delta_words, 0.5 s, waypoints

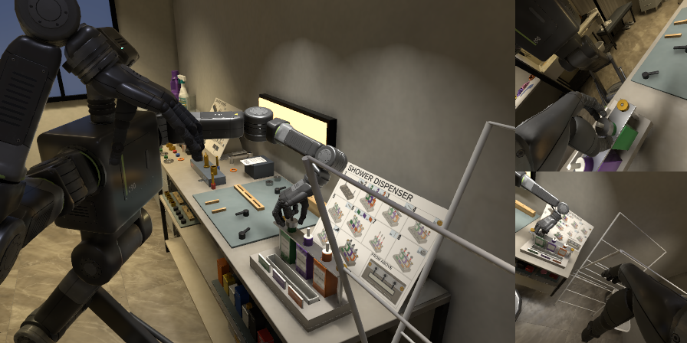R -158 188 549, 0 100 0, 97 0 24, 96, tips 15 -12 123, 21 106 124, 4 106 125, -13 107 122, -28 104 102. L 89 566 1009, 0 100 0, 100 0 4, 37, tips 15 -21 125, 24 -72 126, 6 -74 125, -10 -43 56, -22 -42 51. Base. Camera 736, -1 37 93, 100 2 0

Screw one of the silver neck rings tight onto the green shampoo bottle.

R right 0 tipaway 0t500500500 L right 0 ccw 15 open 5t500502500i500497499m500499500r500502507l501503507 B500500500
